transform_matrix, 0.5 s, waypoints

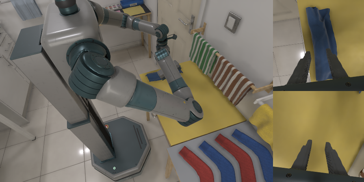R 506 -7 875, 34 -12 -93, 94 9 33, 36. L 532 230 874, 12 0 -99, -1 -100 0, 42. Base. Camera 132 -585 1641, 12 63 -77, 95 -30 -9
right matrix: -0.045 0.938 0.344 0.506 0.989 0.090 -0.117 -0.007 -0.141 0.335 -0.932 0.875; gripper: 0.036
left matrix: 0.993 -0.013 0.116 0.532 -0.013 -1.000 -0.001 0.230 0.116 0.000 -0.993 0.874; gripper: 0.042
base: 0.000 0.000 0.000

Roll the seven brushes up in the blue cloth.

right matrix: 0.508 0.837 0.202 0.453 0.861 -0.485 -0.154 0.050 -0.031 0.252 -0.967 0.866
left matrix: 0.979 -0.014 0.201 0.652 -0.013 -1.000 -0.005 0.235 0.201 0.003 -0.980 0.845; gripper: 0.049
